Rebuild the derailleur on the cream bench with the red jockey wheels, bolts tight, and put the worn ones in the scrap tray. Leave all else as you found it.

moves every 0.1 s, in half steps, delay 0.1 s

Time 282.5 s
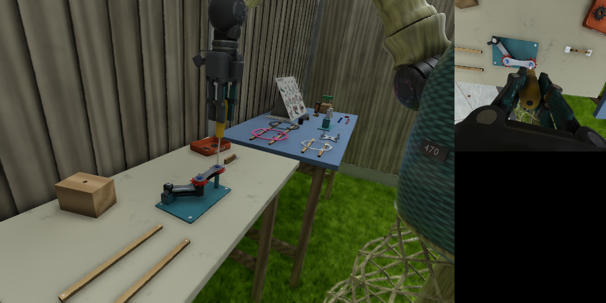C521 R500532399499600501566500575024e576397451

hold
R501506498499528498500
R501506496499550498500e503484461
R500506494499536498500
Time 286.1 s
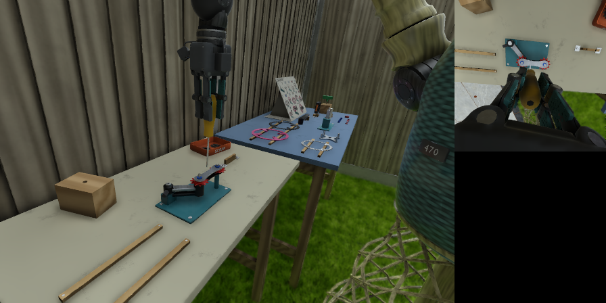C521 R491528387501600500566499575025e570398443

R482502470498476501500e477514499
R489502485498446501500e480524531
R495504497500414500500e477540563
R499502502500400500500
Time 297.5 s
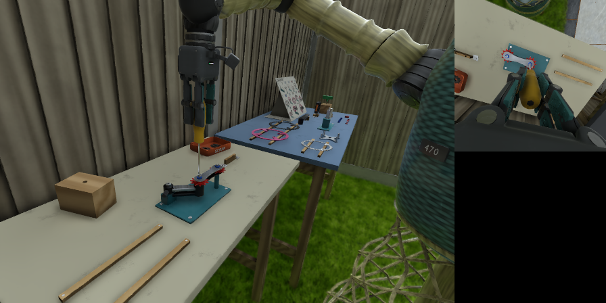C521 R487530382500600500455500411024e547445483

R499508498500484500500
R499510498
R499510498
R500506500
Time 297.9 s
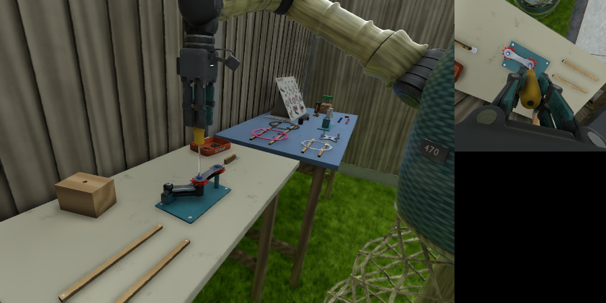C521 R487531382501600500464500407024e546446483

hold
hold
R500506500500516500500
R500506500500536500500e503492497
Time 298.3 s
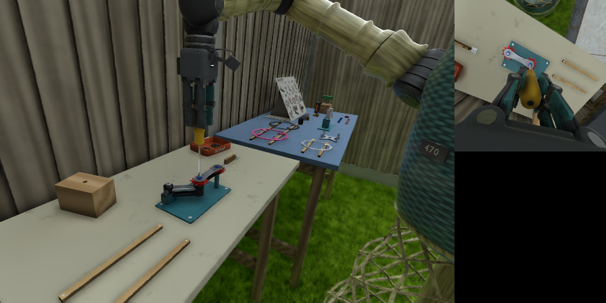C521 R487531382500600500463500407024e546446483

R500506500501566502500
R501506502500592500500e509470487
R501506502500602500500
R502506501500608500500e513462479
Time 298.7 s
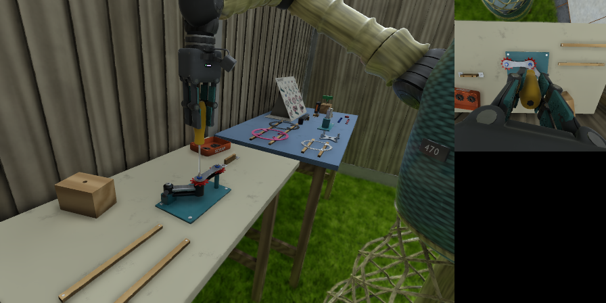C521 R487531383500600499420500440025e548442482

R502506501502608499500
R502506499502610499500e515456473
R504506499502610499500
R504506499500610500500e515454468
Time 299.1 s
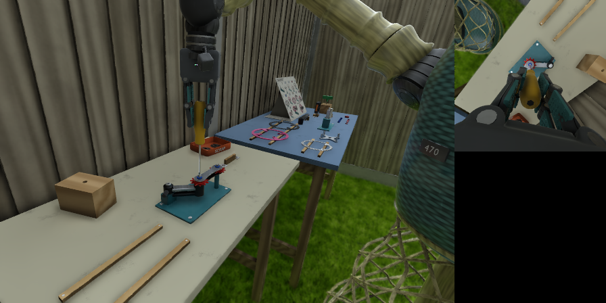C521 R487531383500600500402500518024e551433477

R504506499500608500500
R504506499502608499500e516450457
R503506497502608499500
R503506497501608498500e517448447
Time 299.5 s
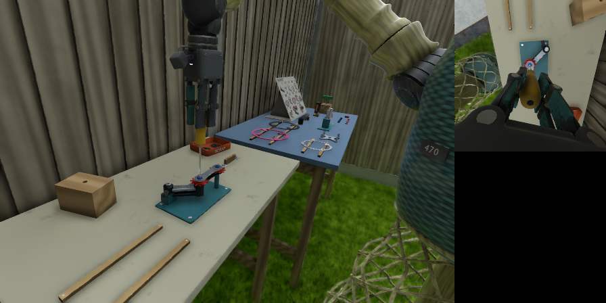C521 R488531383499600500447500585024e554423469

R501506498499608498500
R501506498499608498500e518448436
R503506495501608498500e519448432
R503506495502608499500
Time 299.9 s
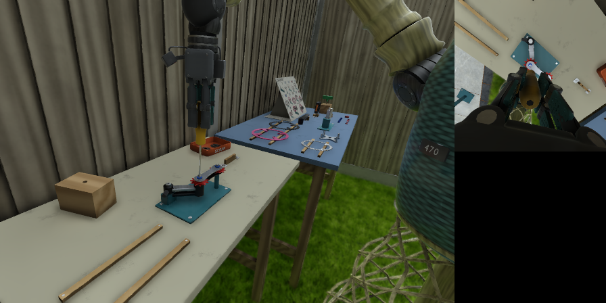C521 R488531383500600499526501596024e559411457

R501506496501608498500e521452418
R501506496499608498500
R499506496499606498500e520462415
R499506496500608500500e520466413
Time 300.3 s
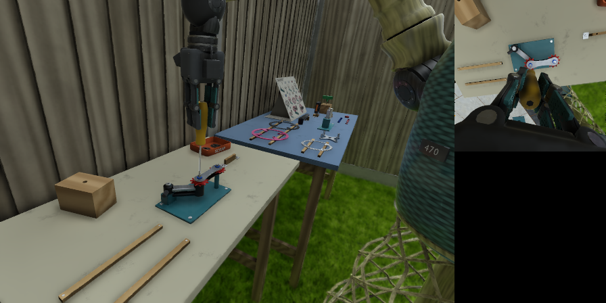C521 R488531382500600500589500546025e564400439

R499506496500610500500
R499506498500608500500e521474404
R499506498502606499500
R498506499501604498500e517486403
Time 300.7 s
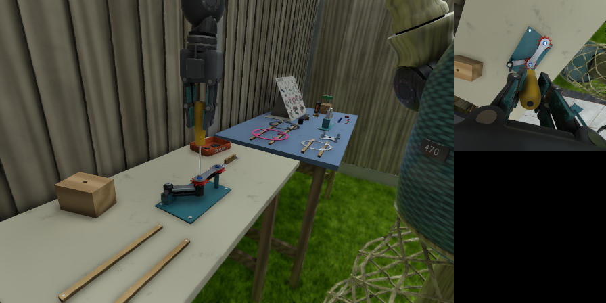C521 R488531382500600499594500466025e568394419

R498504499501588498500
R500506500500566500500
R502504499500536500500e510496451
R501504498500512500500
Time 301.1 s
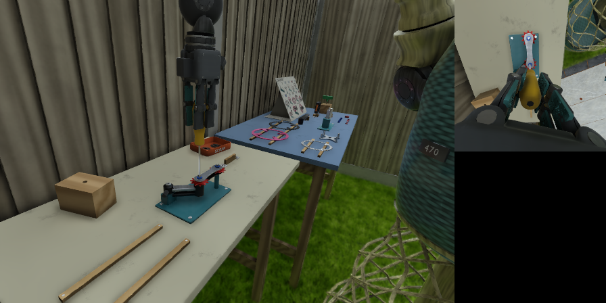C521 R487531382500600500559500419025e572392402

hold
hold
R500498500
R502494499500496500500
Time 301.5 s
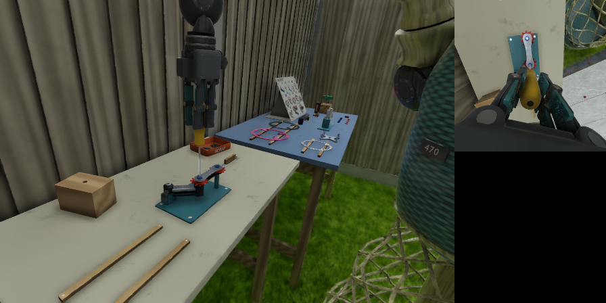C521 R487531382500600500557500418025e572391398

R501492498500484500500
R499494498500466500500
R498498501499434498500e489504568
R499502502499408498500
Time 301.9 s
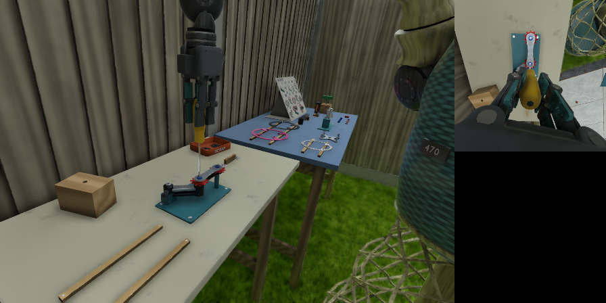C521 R487530382500600500572500431025e573391401

R501504502498396501500e482514599
R500502500498394501500e481518602
R500500500500394500500e480524600
R500502500500394500500
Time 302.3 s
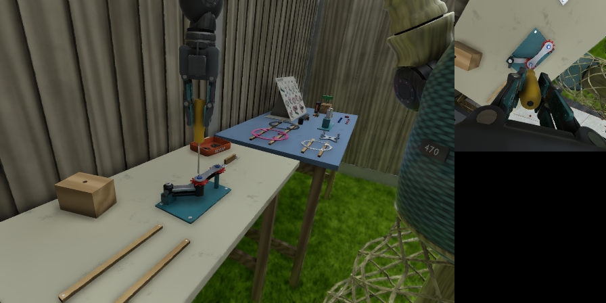C521 R487530382500600500600500503025e568394422

R500502500500394500500e478536592
R500502500500396500500
R500502500500394500500e478544586
R500502500500394500500
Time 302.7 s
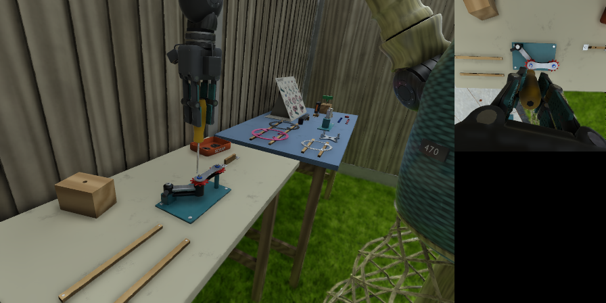C521 R487530382500600500566500575025e563402441

R500502500499394498500e477550576
R500502500499394498500
R500502500498394501500e480552565
R499502498498394501500e481554560
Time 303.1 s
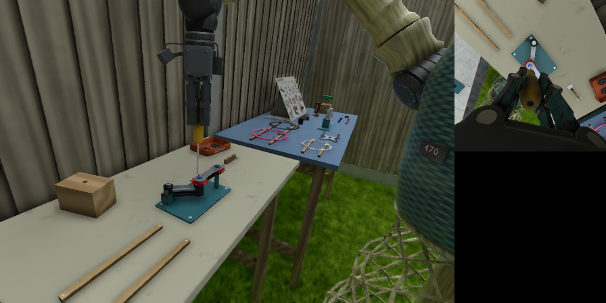C521 R487530382500600500489500599025e558412458

R500502500500394500500e482552551
R500502500500394500500
R499502498500394500500e484548543
R500502500500394500500
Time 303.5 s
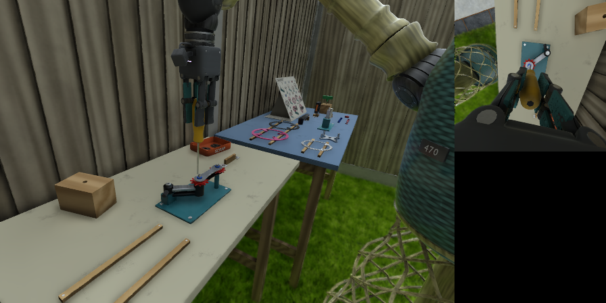C521 R487530382500600500420500560025e554424469

R500504500500394500500e485546534
R501502498500394500500
R500502500500394500500e488544529
R500502500500396500500
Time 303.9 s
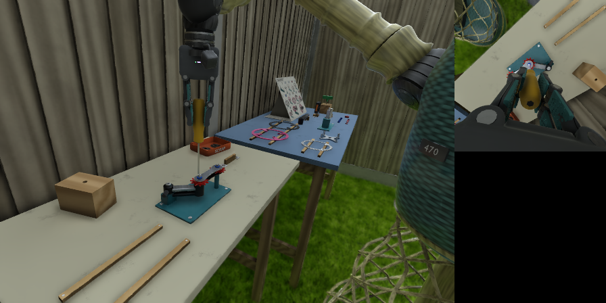C521 R487530382500600500402500483025e550434477

R500504500500400500500e490538522
R501502498500408500500
R499504498500424500500
R500504500500442500500e493522512
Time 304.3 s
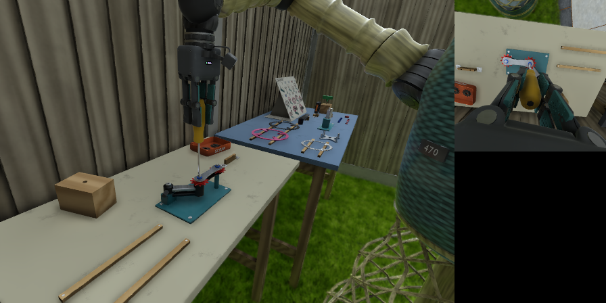C521 R487530382500600500438500421025e547443482

R502504499500458500500
R502506499500472500500
R501508498500486500500
R499510498
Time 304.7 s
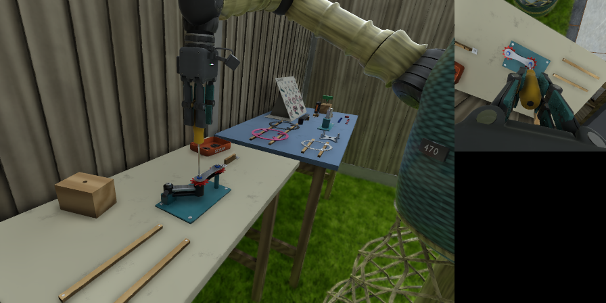C521 R487531382500600500463500407025e546446483

R499512498
hold
hold
R500504500
R500498500
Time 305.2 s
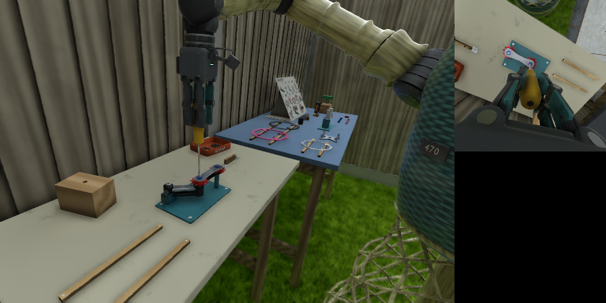C521 R487531382500600501464500407025e546446483

R500496500
hold
R501498498500500500500
hold
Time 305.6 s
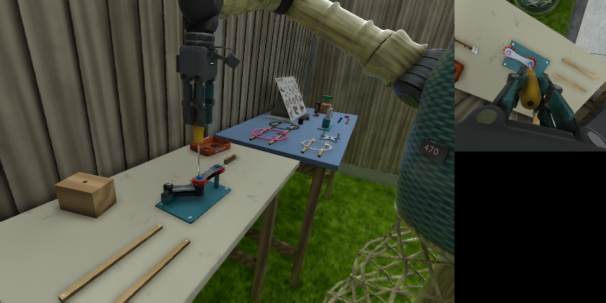C521 R487530382500600500464500407025e546446483

hold
R502500499
R503500497
R503502497
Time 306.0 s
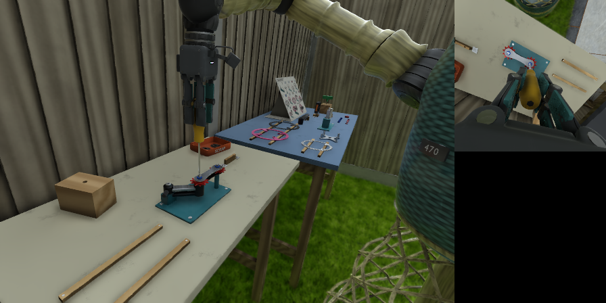C521 R487530382500600500464500407025e546446483

R502506499
R500512500
R500514500
R499510498
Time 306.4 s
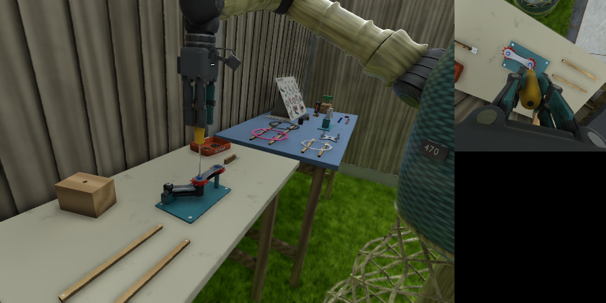C521 R487531382500600500464500407025e546446483

hold
hold
hold
R500504500498514501500e501504504
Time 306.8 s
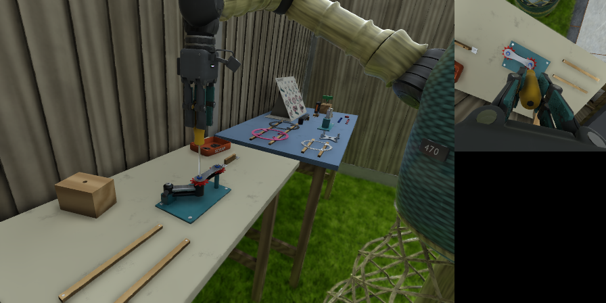C521 R487531382500600501464500407025e546446483

R500504500498534501500
R501506502500564500500
R502506499500590500500e511472488
R502506499500604500500
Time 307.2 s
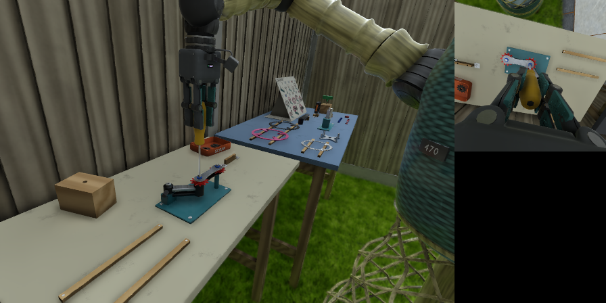C521 R487531382500600500433500425024e547444482

R502504501500608500500e514462483
R502504501500608500500
R502504501500608500500e513458475
R502504499500608500500
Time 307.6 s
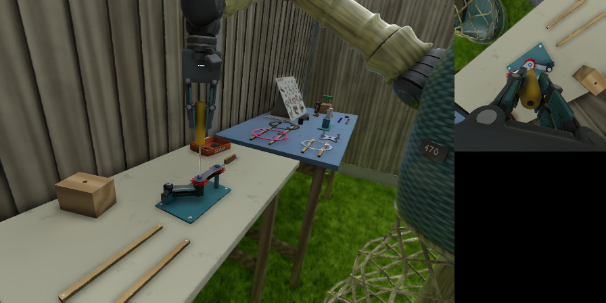C521 R488532383500600500400500498024e550436478

R502504499499606498500e515454466
R504504499501606498500e514454464
R503504497502606499500
R503504497502608499500e517448453
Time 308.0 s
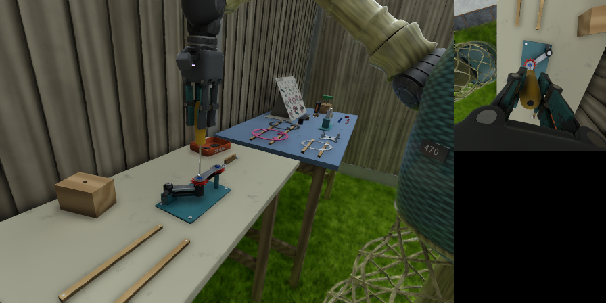C521 R488532383500600500430500572024e553426472

R503504497499608498500
R501504498499608498500e519448444
R501504496501608498500
R503504495501608498500e519450432
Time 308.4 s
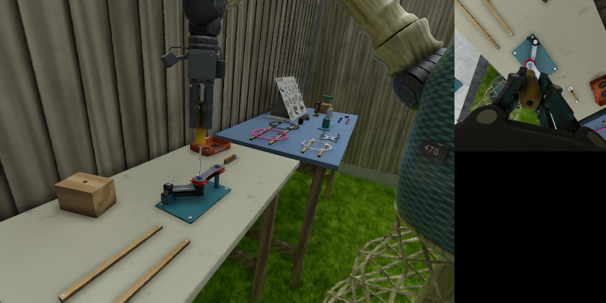C521 R488532383500600499506501600024e557415461

R503504495502608499500
R501504496499606498500e520454423
R499504496499606498500e518460421
R499504496499608498500
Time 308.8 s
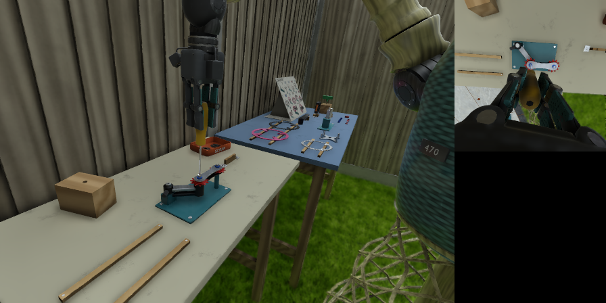C521 R488532382499600500577501563024e562403444

R499504496499608498500e521464410
R499504496502608499500e518470409
R499504496502606499500
R498504499500606500500
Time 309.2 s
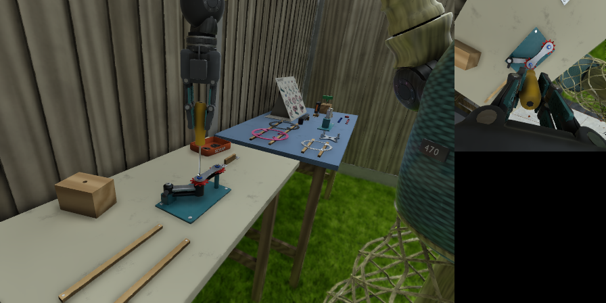C521 R488532382500600500599500485024e567396425

R498504499500604500500e518484407
R498504499502586499500
R499504498502564499500
R500504500500534500500e510498451
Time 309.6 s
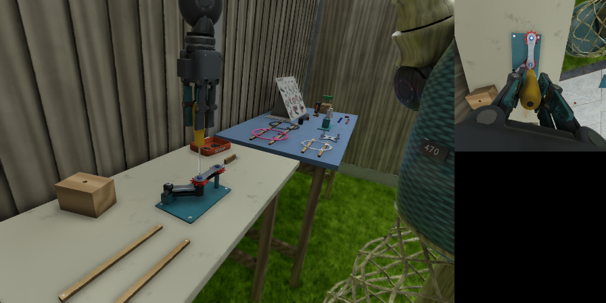C521 R487532382500600500565500424024e570392406

R502504499500510500500
hold
hold
R499498498
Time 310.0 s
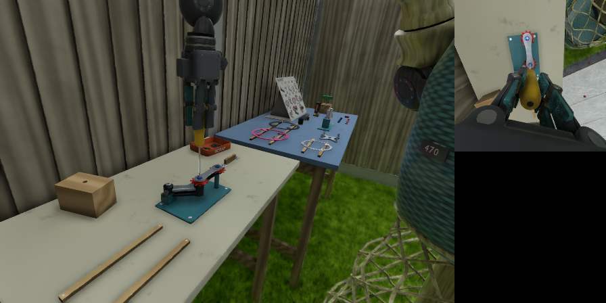C521 R487532382500600500557500418024e572392399

R499494498500496500500
R499492498500484500500
R502494499500464500500e499498538
R501500502500434500500
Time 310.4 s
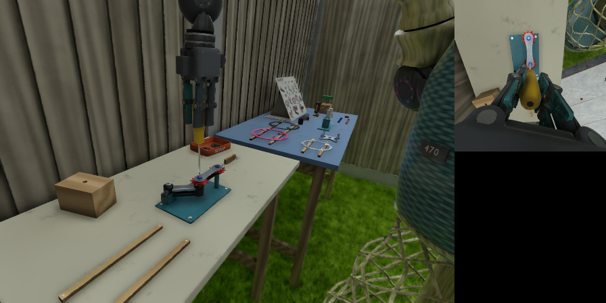C521 R487530382500600500564500423024e572391400

R501502502500408500500e484508591
R500502500498396501500
R498500501498394501500
R500502500500394500500e479528596
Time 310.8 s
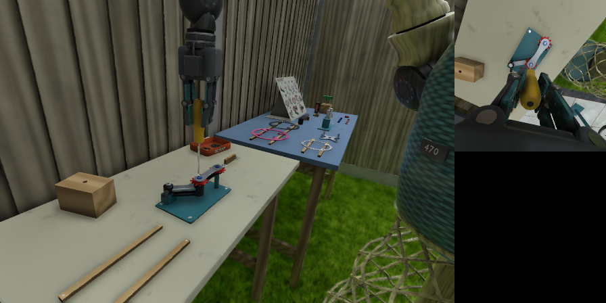C521 R487530382500600500599500483024e569393417

R500502500500394500500
R498502501500394500500e478538592
R500502500500394500500
R500502500500394500500e477544584
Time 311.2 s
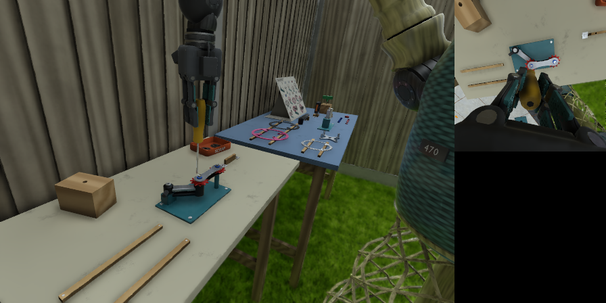C521 R487530382500600500579500561024e564400438

R500502500500394500500
R500502500499396498500e476552574
R500502500499394498500
R500502500500394500500e479552563
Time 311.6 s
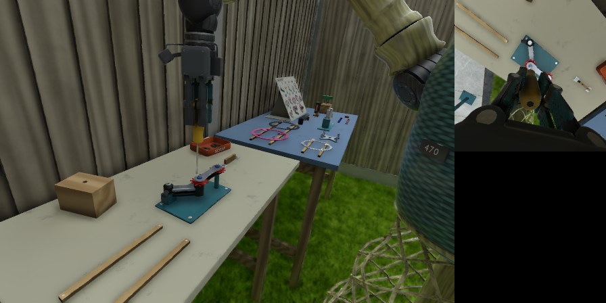C521 R487530382500600500510500600024e559410455

R502502499500394500500
R502502499500396500500e482552551
R500502500500394500500
R500502500500392500500e484550543
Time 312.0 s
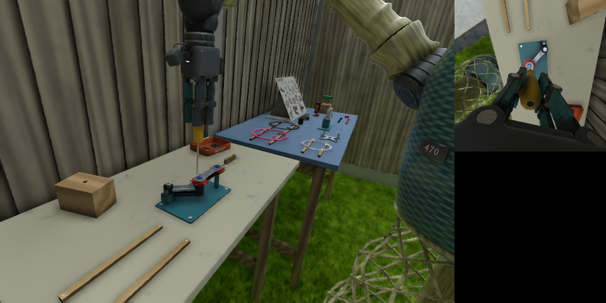C521 R487530382500600500434500576024e554422468

R499502498498392501500
R499504498498394501500e487546533
R500502500500394500500
R500502500500394500500e487542525
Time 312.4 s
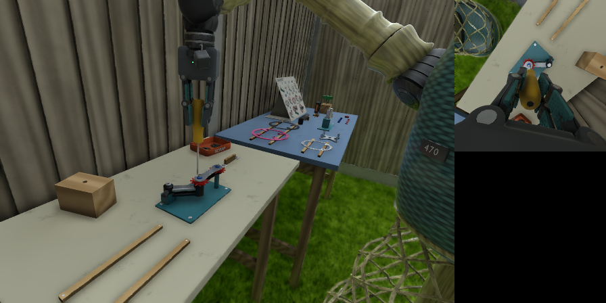C521 R487530382500600499400500503024e550433476

R499502498500396500500
R500504500500400500500e487538521
R502502499500408500500
R502504499500424500500e493528512
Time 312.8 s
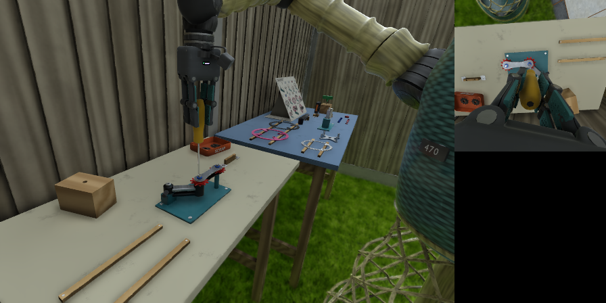C521 R486530382500600500427500432024e548441481

R502504499500442500500
R499504498500458500500
R499504498500472500500
R499508498500484500500
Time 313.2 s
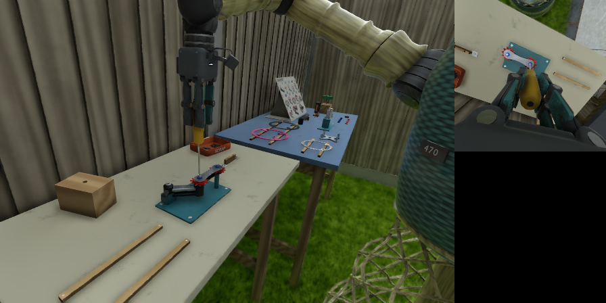C521 R487531382500600500460500408024e546446483

R500510500
R500510500
hold
hold
R500506500501516502500e501500502
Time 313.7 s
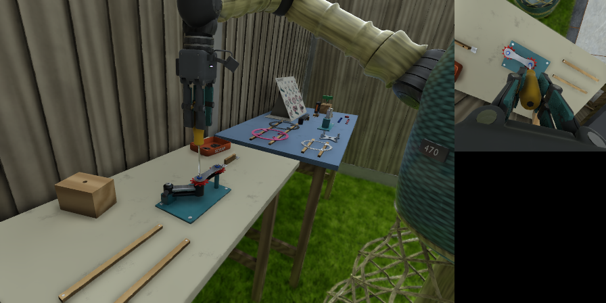C521 R487532382501600500465500406024e546447483

R500506500501536502500
R500506500501566502500
R500506500501592502500e511470488
R502506499501602502500
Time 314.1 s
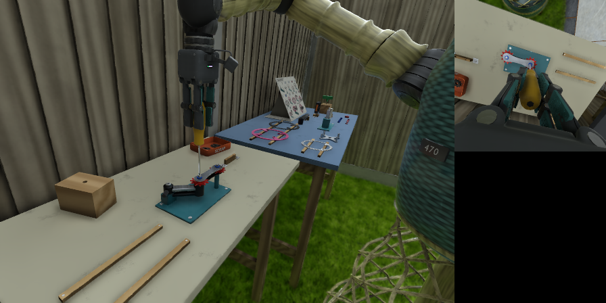C521 R487532383500600500440500420024e547445482

R502506501500604500500e514464485
R502506501498606501500
R502506501500608500500e515460479
R502506499500608500500
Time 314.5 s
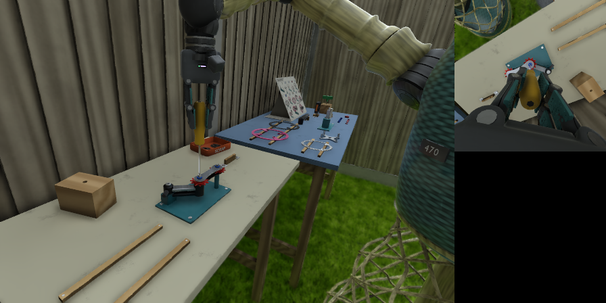C521 R487532383500600499401500485024e549437479

R502506499502610499500e515452468
R501506498502610499500
R501506498502610499500e515450460
R501506498502610499500
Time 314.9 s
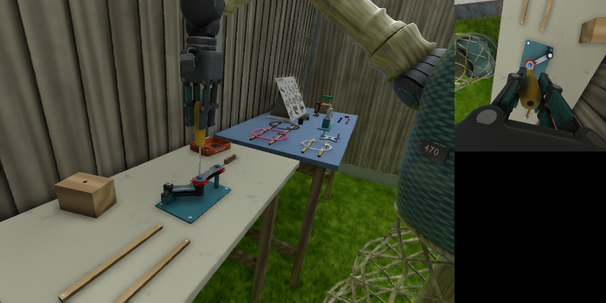C521 R488532383500600499422501562024e553427472

R501506498500608500500e518448451
R501506498500608500500
R501504498502608499500e519446440
R501504496502608499500
